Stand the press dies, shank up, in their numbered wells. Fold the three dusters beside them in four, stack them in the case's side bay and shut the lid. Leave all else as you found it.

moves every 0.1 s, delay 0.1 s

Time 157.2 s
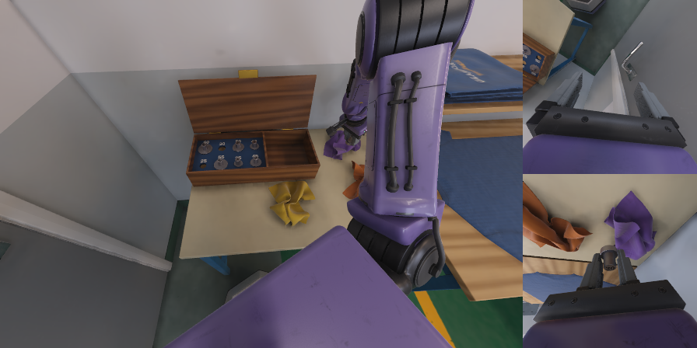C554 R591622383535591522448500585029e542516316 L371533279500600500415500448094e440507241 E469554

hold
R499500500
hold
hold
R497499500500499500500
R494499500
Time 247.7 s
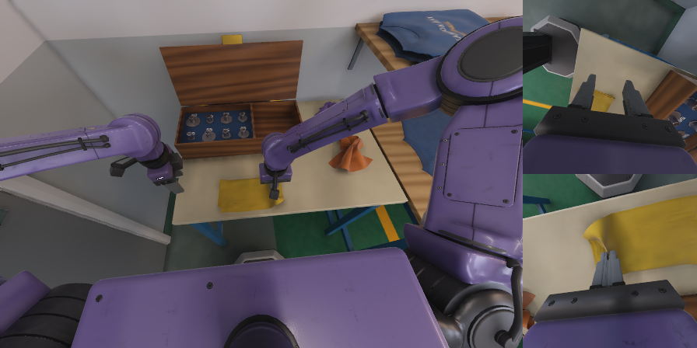C560 R511642321500600500400500490002e573532308 L436623315500600500473500596050e377542261 E494560

R498495500
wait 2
R500500500
hold
R500501500
R500504500
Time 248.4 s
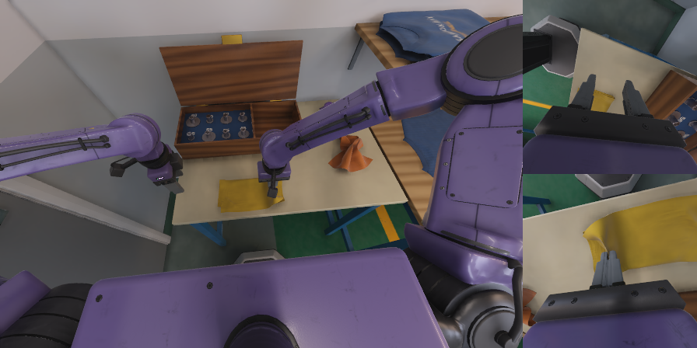C560 R510640321500600500400500491002e573531308 L436623315500600500473500596050e377542261 E494560

R501509500
R501516500
R502520501
R502519500
R502514501500499501518
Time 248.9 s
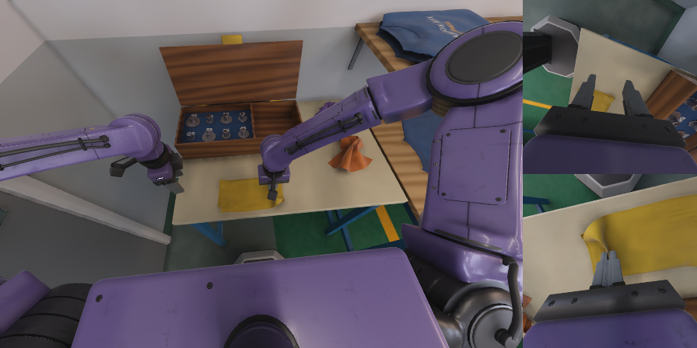C560 R510645321500600500400500491002e571534309 L436623315500600500473500596050e377542261 E494560

hold
R502503501500500500538
R504500502
R505500502e506503501
R504500502e507503501
